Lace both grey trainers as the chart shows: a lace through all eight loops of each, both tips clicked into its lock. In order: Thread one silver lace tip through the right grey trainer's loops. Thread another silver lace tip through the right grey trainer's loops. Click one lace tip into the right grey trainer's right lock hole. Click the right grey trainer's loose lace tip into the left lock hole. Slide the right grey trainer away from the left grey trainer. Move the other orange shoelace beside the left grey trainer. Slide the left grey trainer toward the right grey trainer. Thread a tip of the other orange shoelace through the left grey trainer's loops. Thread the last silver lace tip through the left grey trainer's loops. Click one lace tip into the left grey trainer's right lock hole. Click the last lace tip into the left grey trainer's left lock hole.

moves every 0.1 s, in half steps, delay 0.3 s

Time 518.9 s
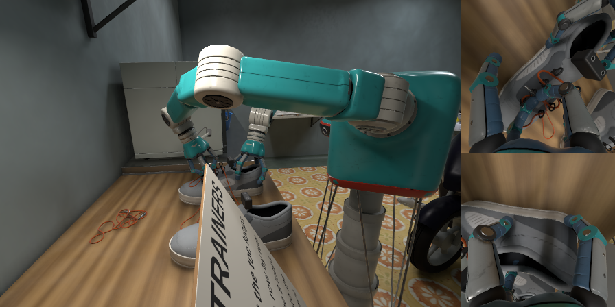C517 R512576424475591468581502442091t500443623i559500623m500548623r446500623e557514505 L481568421542591504588458520000t500505611i575500622m500493611r425500622e496496361

Ri456487494m493467492r548488487 L503498497502498500500t500502500m500498500
Ri456487494m493467492r548488487 L503498497t500503500m500497500
Ri456487494m493467492r548488487 L504500493t500505500m500496500
Ri456487494m493467492r548488487 L504500489t500506500i509500495m500496500r491500495
Ri456487494m493467492r548488487 L505500485i512500494r486500492
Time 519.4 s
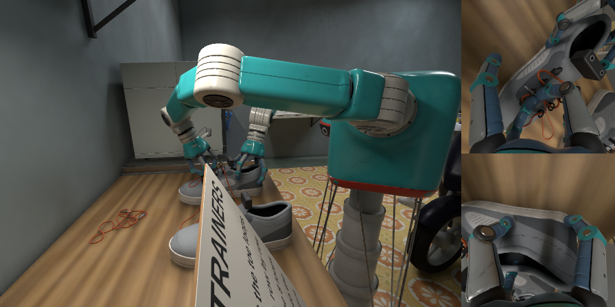C517 R512576424475591468581502442091t500443623i559500623m500548623r446500623e557514505 L481568421542591506588458520001t500506611i575500622m500492611r425500622e496496360

Ri456487494m493467492r548488487 L504500482i515500491
Ri456487494m493467492r548488487 L503500486i512500492r490500494
Ri456487494m493467492r548488487 Li509500493r493500495
Ri456487494m493467492r548488487 Li506500495r494500495
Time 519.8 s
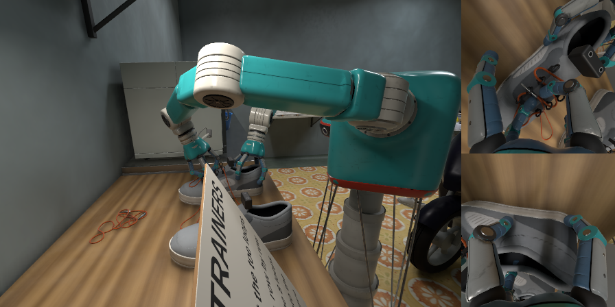C517 R512576424475591468581502442091t500443623i559500623m500548623r446500623e557514504 L482568418542591506588458520012t500512611i584500617m500487611r415500617e497496357

Ri456487494m493467492r548488487
Ri456487494m493467492r548488487 Lr498500498
Ri456487494m493467492r548488487 Li501500499r496500496
Ri456487494m493467492r548488487 Lt500497500m500503500
